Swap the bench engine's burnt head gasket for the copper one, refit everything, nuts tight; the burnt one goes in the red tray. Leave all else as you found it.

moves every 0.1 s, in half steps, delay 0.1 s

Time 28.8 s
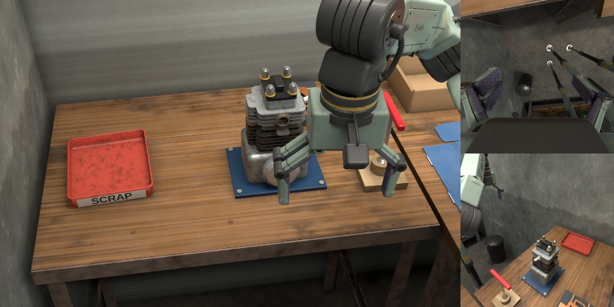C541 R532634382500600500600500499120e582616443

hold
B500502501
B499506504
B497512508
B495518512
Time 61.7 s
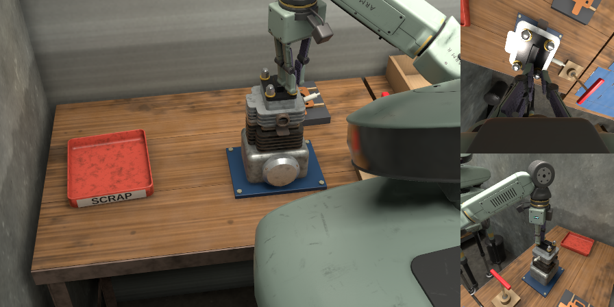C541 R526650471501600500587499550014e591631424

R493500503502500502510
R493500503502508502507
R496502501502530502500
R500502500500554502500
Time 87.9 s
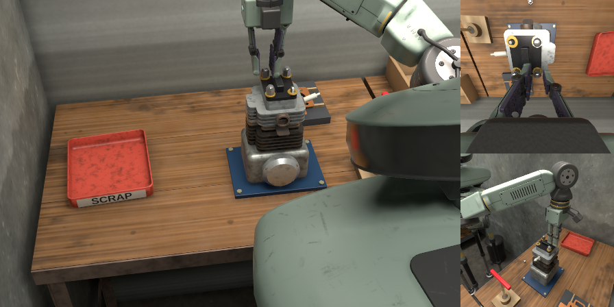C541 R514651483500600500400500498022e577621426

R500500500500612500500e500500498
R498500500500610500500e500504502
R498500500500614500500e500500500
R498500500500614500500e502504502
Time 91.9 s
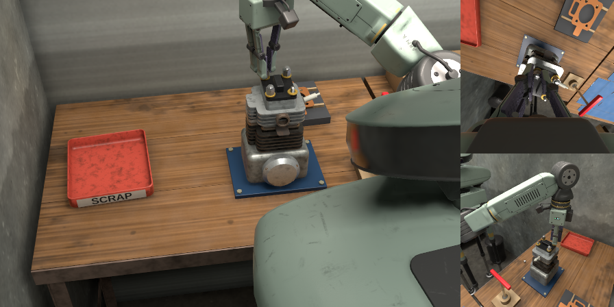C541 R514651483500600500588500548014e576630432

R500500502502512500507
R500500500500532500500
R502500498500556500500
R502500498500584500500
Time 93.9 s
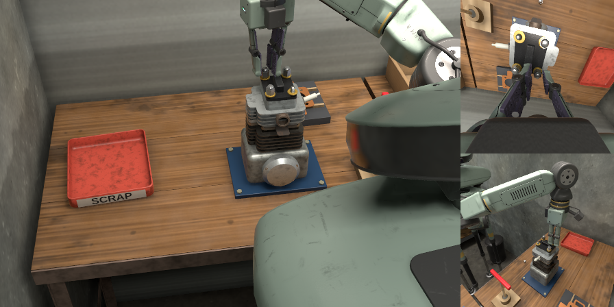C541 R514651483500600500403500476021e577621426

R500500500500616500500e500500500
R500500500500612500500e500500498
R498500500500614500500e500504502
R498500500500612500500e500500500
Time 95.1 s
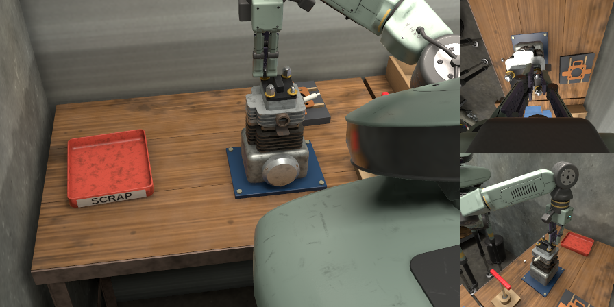C541 R514651483500600500491500600014e577619425

R500500498500396500494
R500500498500390500500e504532519
R502500498500388500500
R502500500500386500500
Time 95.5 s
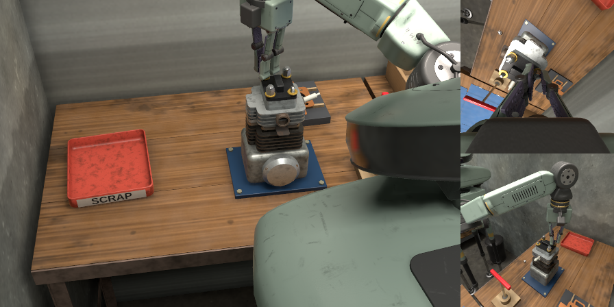C541 R514651483500600500425500566014e577624428

R502500500500388500500
R502500500500386500500
R502500500500386500500
R502500500500388500500e502506502
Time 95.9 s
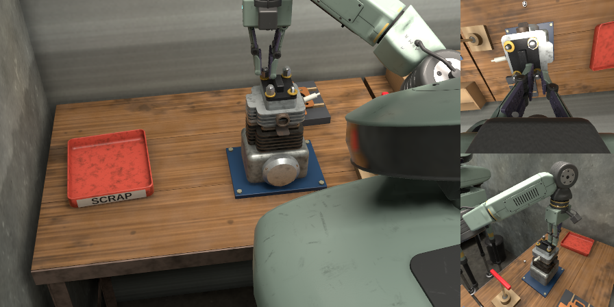C541 R514651482500600500401500489014e577630431

R502500500500388500500e503496497
R502500502500388500500e500498498
R502500502500384500500e500500500
R502500502500384500500e500500500
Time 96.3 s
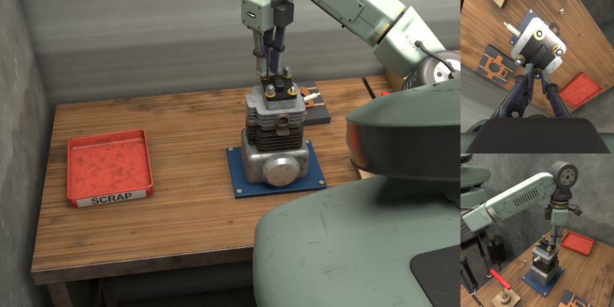C541 R515651483500600500441500419014e577630432

R502500502500388500500e500498500
R502500502500388500500e500500500
R500500502500386500500e498500500
R500500502500386498500e498500500
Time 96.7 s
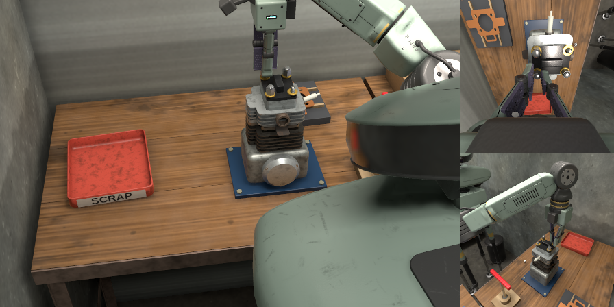C541 R515651483500600500519500402014e577630432

R500500502500386500500e498500500
R500500502500388500500e500500500
R500500502500386500500e500500500
R500500502500384500500e500500500
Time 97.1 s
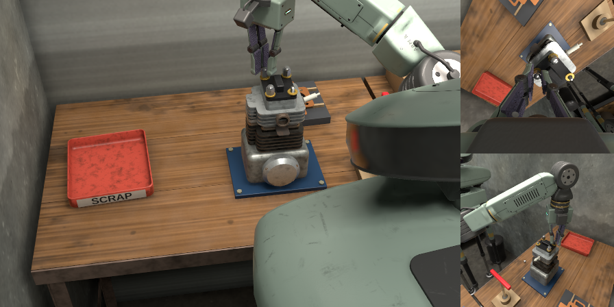C541 R515650483500600500586500448014e577630432

R498500502500386500500e498500500
R498500502500388500500e498500500
R498500502500394500500e500500500
R500500500502434500500
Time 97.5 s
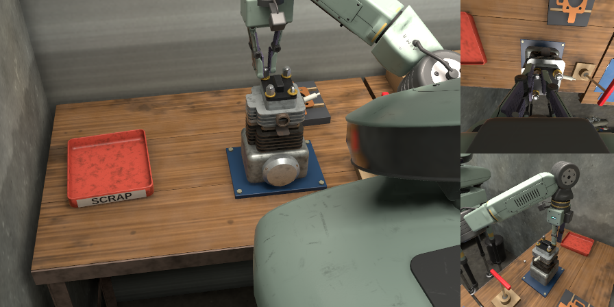C541 R514650483500600500596500529014e576630432

hold
R500500502500496500500
hold
hold
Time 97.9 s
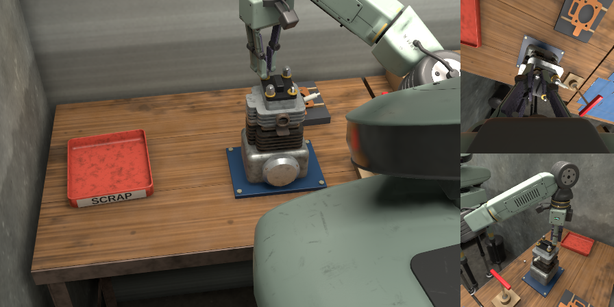C541 R514650483500600500588500548014e577630432

R500500502500504500510
R500500500500510500507
R500500500500532500500
R502500498500556500500
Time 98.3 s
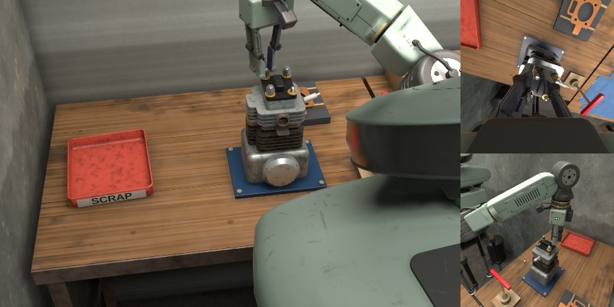C541 R514650483500600500590500543020e576630432

R502500498500582500500
R500500498502602500500
R498500498502612500500
R500500498500614500500
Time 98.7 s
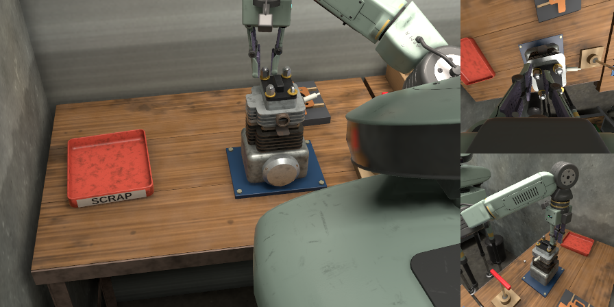C541 R514651483500600500598500480021e577627430

R500500500500614500500e498470481
R500500502500612500500
R500500500500612502500e500490492
R500500500500614502500e503498497
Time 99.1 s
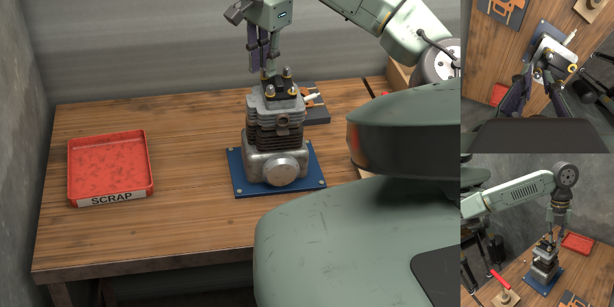C541 R514651483501600500552500414021e577621427

R500500500500616500500e502506502
R500500500500612500500
R500500500500614500500e502504502
R500500500500614500500
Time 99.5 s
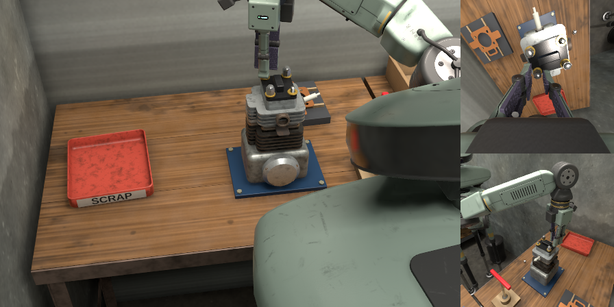C541 R514651483500600500470500405021e577621426

R500500500500612500500e502502500
R500500500500614500500e502502498
R500500500500614500500e502506500
R500500500500612500500e500500500
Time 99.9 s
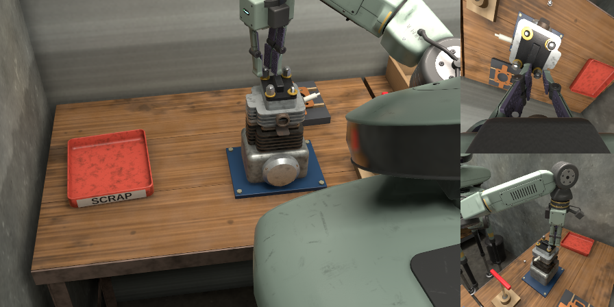C541 R514651483500600500410500457021e577621426

R500500500500614500500e502504502
R500500500500612500500e500500500
R498500500500614500500e499496496
R498500500500614500500e500500498
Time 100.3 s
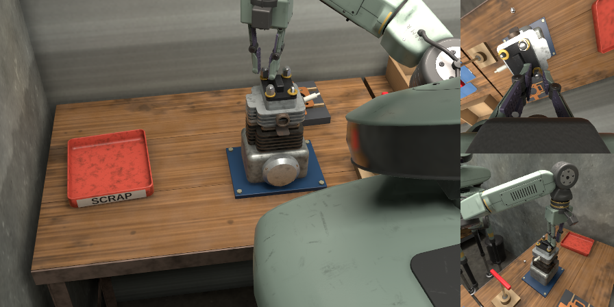C541 R514651483500600500408500538021e578622427

R500500500500612500500e500500500
R500500500500614500500e500504502
R498500500500606500500
R498500500500594500488
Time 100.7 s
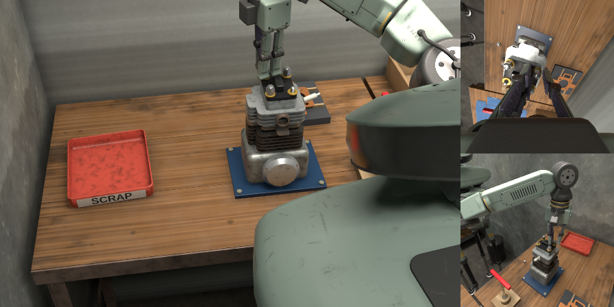C541 R514651483500600500465500594021e577621426

R498500500500562500500
hold
R500500500500482500500
R500500500500448500500
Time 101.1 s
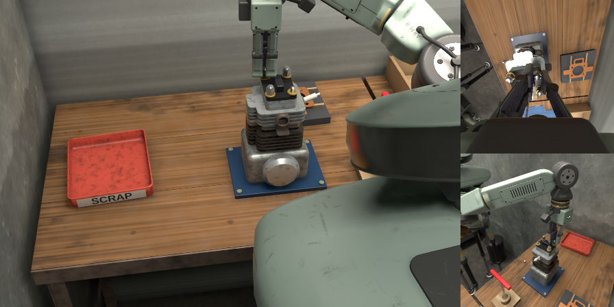C541 R514651483500600500500500600014e577619425

R500500500500418500500
R500500498500398500494
R502500498500390500500e504530519
R502500500500388500500
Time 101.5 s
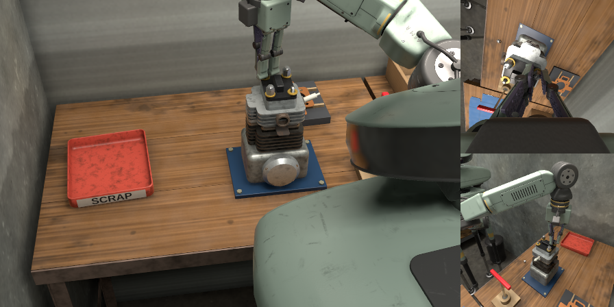C541 R514651483500600500441500580014e577622427

R502500500500388500500
R502500500500386500500
R502500500500386500500
R502500500500388500500
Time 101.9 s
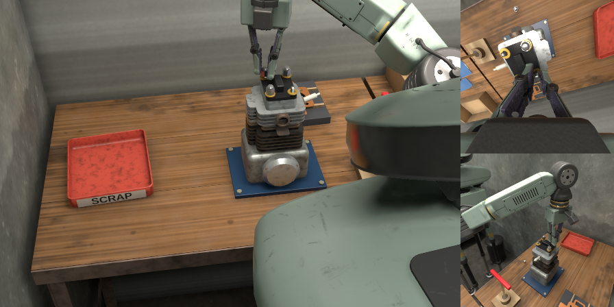C541 R514651482500600500401500510014e577628431

R502500500500388500500e499506504
R502500502500386500500e503498497
R502500502502388500500
R502500502500384500500e500500500
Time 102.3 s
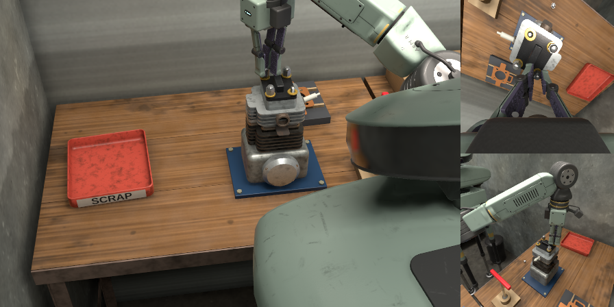C541 R515651483500600500425500433014e577630432

R502500502500388500500e500496498
R502500502500386500500e500496498
R500500502500388500500e498500500
R500500502500386500500e498500500
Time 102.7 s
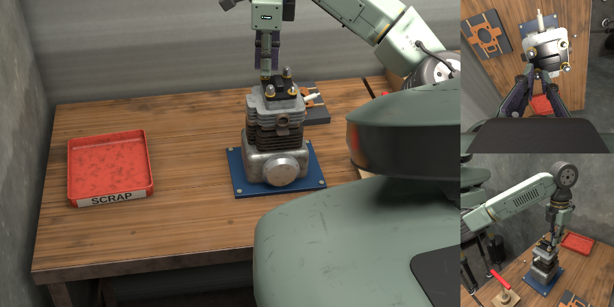C541 R515651483500600500499500400014e577630432

R500500502500388500500e498500502
R500500502500386500500e500500500
R500500502500386500500e500500500
R498500502500386500500e498500500
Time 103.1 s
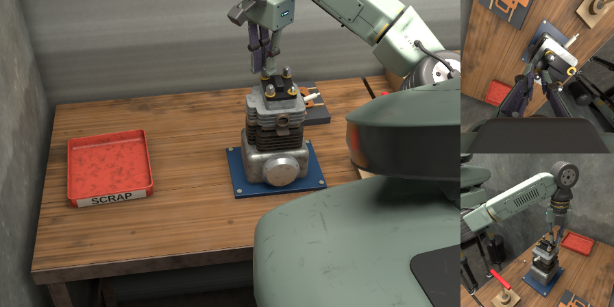C541 R515650483500600500574500433014e577630432

R498500502500388500500e498500500
R498500502502386500500e500500500
R498500500502386500500e500500502
R498500500500392500500e500500500
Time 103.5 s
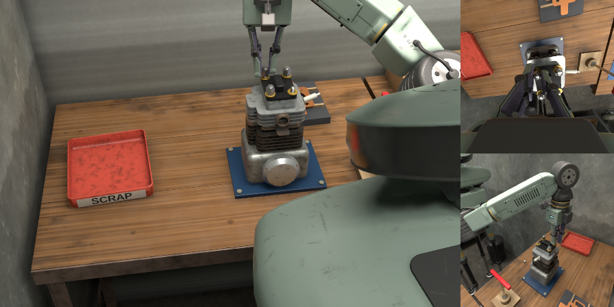C541 R514650483500600500600500509014e577630432

R500500500500432500500
R500500500
hold
hold
